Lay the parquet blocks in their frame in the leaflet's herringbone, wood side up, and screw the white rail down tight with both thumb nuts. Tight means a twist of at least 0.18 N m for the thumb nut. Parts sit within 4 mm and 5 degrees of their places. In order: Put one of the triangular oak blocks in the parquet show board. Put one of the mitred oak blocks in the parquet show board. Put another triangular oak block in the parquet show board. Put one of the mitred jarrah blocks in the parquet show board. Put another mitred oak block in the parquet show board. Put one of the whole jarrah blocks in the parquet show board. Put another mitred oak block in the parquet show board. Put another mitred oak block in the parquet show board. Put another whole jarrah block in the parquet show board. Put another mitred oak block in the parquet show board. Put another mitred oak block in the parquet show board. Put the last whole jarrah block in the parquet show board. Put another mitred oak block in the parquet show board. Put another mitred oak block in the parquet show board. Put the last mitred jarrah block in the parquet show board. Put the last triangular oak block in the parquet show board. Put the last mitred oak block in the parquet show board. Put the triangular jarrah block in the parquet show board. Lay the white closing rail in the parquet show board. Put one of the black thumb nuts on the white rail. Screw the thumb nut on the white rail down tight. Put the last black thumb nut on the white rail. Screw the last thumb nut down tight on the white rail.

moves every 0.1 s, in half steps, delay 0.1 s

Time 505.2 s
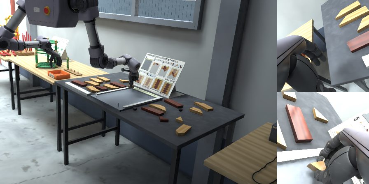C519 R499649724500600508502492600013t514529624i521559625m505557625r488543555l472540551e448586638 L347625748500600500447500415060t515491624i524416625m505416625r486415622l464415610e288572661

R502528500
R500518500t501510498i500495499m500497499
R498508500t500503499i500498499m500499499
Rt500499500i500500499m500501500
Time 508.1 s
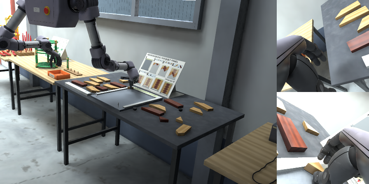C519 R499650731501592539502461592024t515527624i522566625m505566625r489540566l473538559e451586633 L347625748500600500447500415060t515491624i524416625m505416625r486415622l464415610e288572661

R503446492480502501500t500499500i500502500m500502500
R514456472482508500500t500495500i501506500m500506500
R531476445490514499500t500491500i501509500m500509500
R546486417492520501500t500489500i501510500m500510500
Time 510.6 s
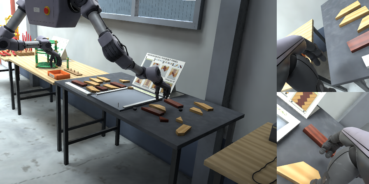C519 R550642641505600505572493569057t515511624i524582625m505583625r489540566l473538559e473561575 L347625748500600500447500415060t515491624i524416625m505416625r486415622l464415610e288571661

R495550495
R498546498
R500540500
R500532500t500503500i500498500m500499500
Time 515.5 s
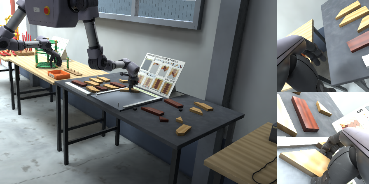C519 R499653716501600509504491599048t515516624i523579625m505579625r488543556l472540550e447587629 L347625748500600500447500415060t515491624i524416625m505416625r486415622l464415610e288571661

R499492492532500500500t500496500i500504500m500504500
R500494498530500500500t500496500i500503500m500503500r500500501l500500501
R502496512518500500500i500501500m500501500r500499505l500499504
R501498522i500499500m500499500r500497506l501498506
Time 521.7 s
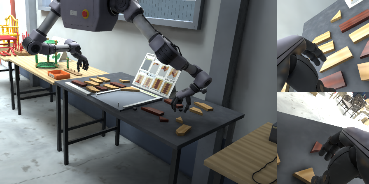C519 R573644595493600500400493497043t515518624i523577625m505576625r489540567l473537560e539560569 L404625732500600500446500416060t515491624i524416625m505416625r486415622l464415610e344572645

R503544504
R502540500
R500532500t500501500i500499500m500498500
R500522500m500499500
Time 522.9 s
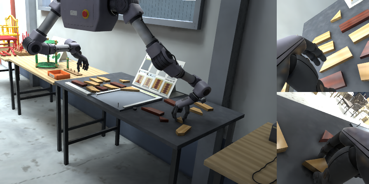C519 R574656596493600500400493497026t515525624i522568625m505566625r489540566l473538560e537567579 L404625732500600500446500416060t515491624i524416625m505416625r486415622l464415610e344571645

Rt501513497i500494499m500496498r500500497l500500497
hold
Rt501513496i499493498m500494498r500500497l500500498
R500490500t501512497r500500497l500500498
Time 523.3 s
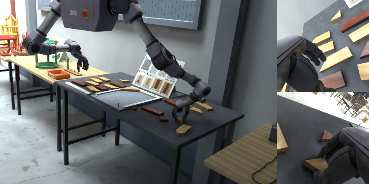C519 R574656596493600500400493497024t515528624i522567625m505566625r489540563l473538557e538567579 L404625732500600500446500416060t515491624i524416625m505416625r486415622l464415610e344572645

R500478500l500500498
R502462500r500500497l500500498
R502450502500498500500
R501450508500486502500t501513496r500501497l500501498
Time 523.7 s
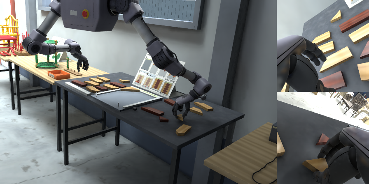C519 R574648596494600499400494496023t515527624i522567625m505565625r489540559l473538554e539563572 L404625732500600500446500416060t515491624i524416625m505416625r486415622l464415610e344571645

R502462512500476502500t502515496i499492498m500493498l500501498
R500474516500476502500t502517496i499491498r500501498l500501498
R502482512500482500500t502515496i499492498r500501499l500501498
R501492506500490500500t501512497m500494498r500501499
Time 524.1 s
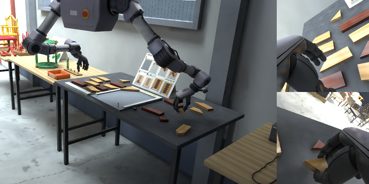C519 R574642598493600499402493481023t515528624i522567625m505565625r488542557l472539552e539562571 L404625732500600500446500416060t515491624i524416625m505416625r486415622l464415610e344572645

Ri499493498r500501499l500501499
R500500500
hold
B500501501
B500505508
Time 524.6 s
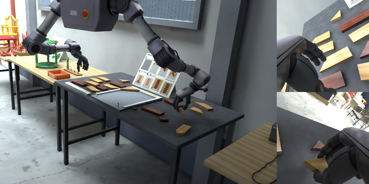C519 R574642599493600498403493479023t515528624i522567625m505565625r488543556l472540551e539562571 L404625732500600500446500416060t515491624i524416625m505416625r486415622l464415610e344572645

B501512520
B501521535
B501530549
B501536559
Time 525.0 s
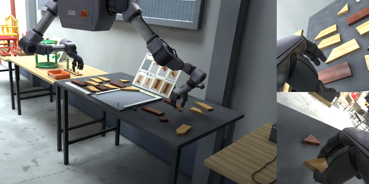C519 R570642617494600498405493470023t515528624i522567625m505565625r488543556l472540551e537562586 L387625733500600500455500411060t515491624i524416625m505416625r486415622l464415610e336572641

B500541568
B500543572
B500543572
B500542572
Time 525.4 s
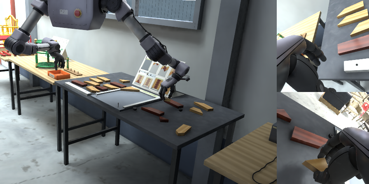C519 R553642655494600496413493451023t515528624i522567625m505565625r488543556l472540551e528562618 L350625730500600500474500403060t515491624i524416625m505416625r486415622l464415610e319571629

B501539567
B501535559
B501529548
B500521535
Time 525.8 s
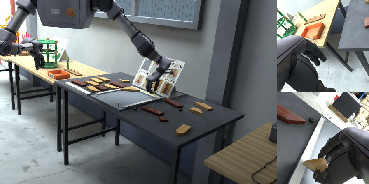C519 R533642684495600495424493436023t515528624i522567625m505565625r488543556l472540551e515562643 L320624722500600500492500400060t515491624i524416625m505416625r486415622l464415610e308571617

B500512520
hold
hold
hold
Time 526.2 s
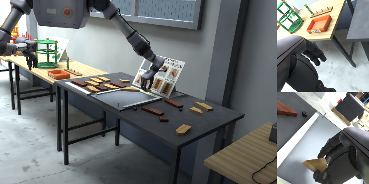C519 R529642688495600495426493433023t515528624i522567625m505565625r488543556l472540551e512562647 L314625719500600500495500400060t515491624i524416625m505416625r486415622l464415610e306571614

hold
hold
hold
R497512506500496500500
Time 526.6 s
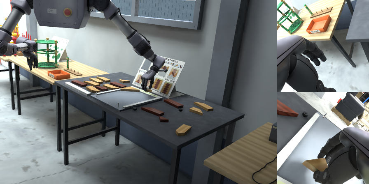C519 R529642688495600495426493433023t515528624i522567625m505565625r488543556l472540551e512562647 L315625719500600500495500400060t515491624i524416625m505416625r486415622l464415610e306572614

R491522511500494500500
R491526509500496500500
R497524504
R500530502
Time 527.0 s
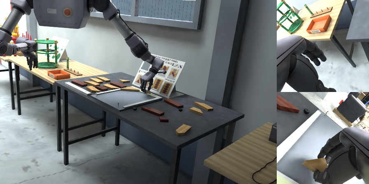C519 R527647690495600495428493431023t515528624i522567625m505565625r488543556l472540551e507566651 L314625719500600500495500400060t515491624i524416625m505416625r486415622l464415610e306572614

R500534500
R500528500
R500518500t501510498i500494499m500495498
R500508500t500503499i500498499m500498499
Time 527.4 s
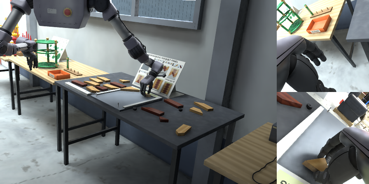C519 R527653690495600495428493431023t515528624i522567625m505565625r488543556l472540551e503569656 L314625719500600500495500400060t515491624i524416625m505416625r486415622l464415610e306572614

R500502500500498500500t500499500i500501500m500501500
hold
Ri500501500m500501500
Rt500499500i500501500m500501500
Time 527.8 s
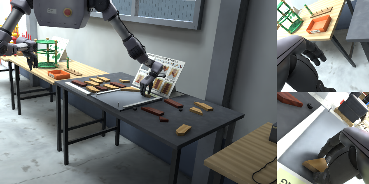C519 R527653690495600495428493431027t515526624i522568625m505567625r488543556l472540551e503570656 L314625719500600500495500400060t515491624i524416625m505416625r486415622l464415610e306572614

Rt500497500i500503500m500503500
Rt500496500i500504500m500505500
Ri500503500m500504500r500500501l500500501
Rt500499500i500501500r500499505l500499504
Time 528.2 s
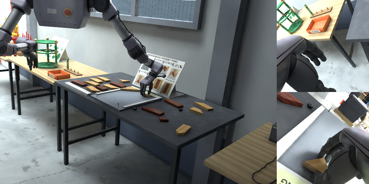C519 R527653690495600495428493431035t515522624i523572625m505571625r488543556l472540551e503570656 L314625719500600500495500400060t515491624i524416625m505416625r486415622l464415610e306571614

R500500500502500498500i500499500l500499504
R499498496514500484500r500499505l500499505
R497494492528500470500r500499505l500499504
R493490491532500468500r500499505l500499504
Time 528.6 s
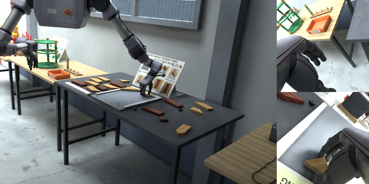C519 R528652690507600505428508431034t515522624i523571625m505572625r489541563l473539557e506567644 L314625719500600500495500400060t515491624i524416625m505416625r486415622l464415610e306571614

R494490497531500472500r500499503l500499502
R503494510520500483500l500499501
R512498515
R517500520
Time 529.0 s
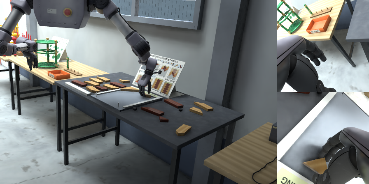C519 R529651691520596519431528433034t515522624i523571625m505572625r489540566l473538559e510562634 L314625719500600500495500400060t515491624i524416625m505416625r486415622l464415610e306571614

R514500516
R511500511
R509500507
hold
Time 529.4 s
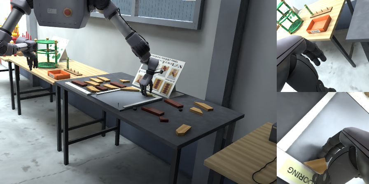C519 R532651694520596519431528433035t515522624i523572625m505572625r489540566l473538559e509563638 L314625719500600500495500400060t515491624i524416625m505416625r486415622l464415610e306572614

hold
hold
R498492500m500499500
R498480498498500502500
R497460496493500509500
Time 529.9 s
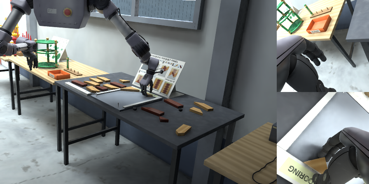C519 R531650694520596519431527433035t515522624i523572625m505572625r489540566l473538559e511561637 L314625719500600500495500400060t515491624i524416625m505416625r486415622l464415610e306571614

R496446499486504514500t500498500i500502500m500502500
R486458514488524514500t500495500i501505500m500505500
R474478530493550509500t500491500i501508500m500509500
R461490541497574506500t500490500i501509500m500509500
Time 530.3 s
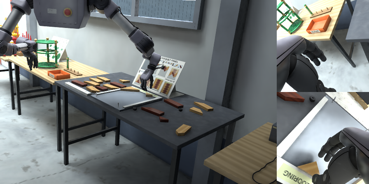C519 R529641695513599510421517441041t515519624i523575625m505575625r489540566l473538559e516557640 L315625719500600500495500400060t515491624i524416625m505416625r486415622l464415610e306572614

R454488548499588506500
R451488555499598508500m500503500
R449490555501600510500
R449492555503600510500
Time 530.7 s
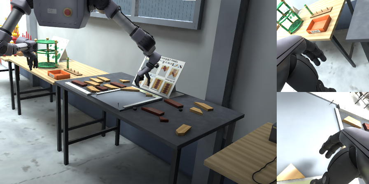C519 R519639706512599499401512502057t514511624i524583625m505583625r489540566l473538559e518553638 L315625719500600500495500400060t515491624i524416625m505416625r486415622l464415610e306571614

R448496551503596508500
R448498553505598507500
R448500553507598507500
R446502551509598505500
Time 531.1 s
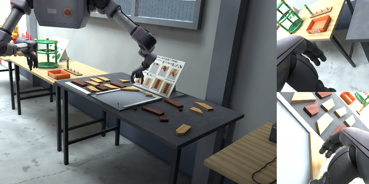C519 R508638717505600495427507568057t514510624i524583625m505583625r489540566l473538559e515555631 L315625719500600500495500400060t515491624i524416625m505416625r486415622l464415610e306572614

R446502551510596503500
R445504554512600500500
R446506553510598499500
R446508553510600497500
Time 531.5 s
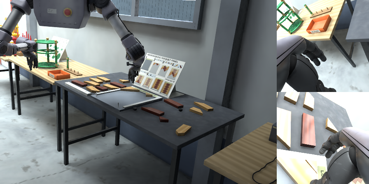C519 R497639728499600499490501600057t515510624i524583625m505583625r489540566l473537559e489576626 L315625719500600500495500400060t515491624i524416625m505416625r486415622l464415610e306572614

R446510553509598495500
R450512549507590495500
R455510542505576495500
R468506530503556494500
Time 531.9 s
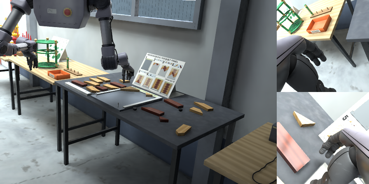C519 R486641739501600504556496583057t515510624i524583625m505583625r489540566l473537559e454588638 L314625719500600500495500400060t515491624i524416625m505416625r486415622l464415610e306572614

R478504519501536494500
R489504509501518496500
hold
hold
